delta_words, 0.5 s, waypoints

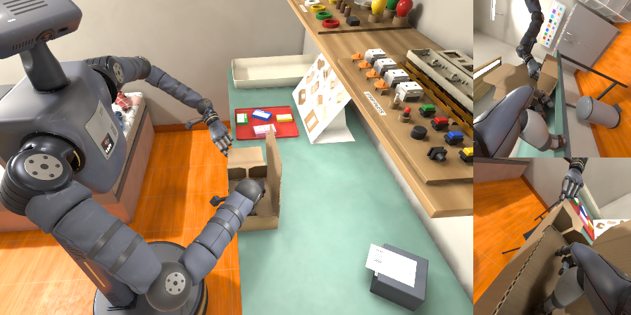R 26 802 624, 23 97 1, -8 0 100, 74, tips 15 -13 123, 15 108 123, 6 44 74, -10 41 66, -21 39 59. L -72 802 904, 50 82 -28, -8 36 93, 39, tips 15 -9 125, 17 -82 126, 6 -44 74, -10 -40 66, -21 -39 60. Base. Camera 1664, -3 68 74, 100 4 0

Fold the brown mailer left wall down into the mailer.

R left 3 down 17 near 2 ccw 1 tipleft 1 close 15t505509502i505498502m500500499r500500500l501500499 L right 12 up 47 near 32 tipnear 19 cw 3 tipleft 5 close 15t500488500i498509500m500501500r500499500l500500500 B500500499
